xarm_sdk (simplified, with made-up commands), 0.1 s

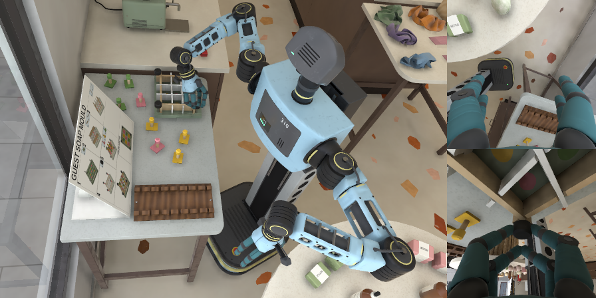R 185 -349 939, -22 45 -87, -90 -43 0, 21, tips 18 -17 130, 19 20 130, -19 5 126, -19 -5 126. L 344 297 1050, 0 0 -100, 100 -5 0, 112, tips 19 66 131, 19 -66 131, -19 -66 131, -19 66 131. Base. Camera 746 455 2031, -40 -42 -81, -85 50 16
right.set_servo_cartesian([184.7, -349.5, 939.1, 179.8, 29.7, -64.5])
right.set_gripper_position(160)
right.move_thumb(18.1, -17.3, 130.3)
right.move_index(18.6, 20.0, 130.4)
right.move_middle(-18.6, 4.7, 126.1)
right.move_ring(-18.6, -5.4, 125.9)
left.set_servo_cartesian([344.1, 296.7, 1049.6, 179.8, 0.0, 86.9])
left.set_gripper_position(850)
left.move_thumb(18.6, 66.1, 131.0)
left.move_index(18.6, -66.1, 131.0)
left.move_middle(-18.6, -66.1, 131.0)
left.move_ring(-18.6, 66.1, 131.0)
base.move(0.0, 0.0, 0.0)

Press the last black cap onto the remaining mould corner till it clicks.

right.set_servo_cartesian([183.9, -347.8, 939.5, 179.9, 30.1, -64.4])
right.set_gripper_position(48)
right.move_thumb(18.4, 7.9, 118.7)
right.move_index(18.6, -18.2, 108.9)
right.move_middle(-18.6, -15.9, 112.3)
right.move_ring(-18.6, 15.1, 113.0)
left.set_servo_cartesian([344.7, 296.2, 1049.8, 179.9, 0.0, 86.9])
base.move(0.1, 0.1, 0.0)
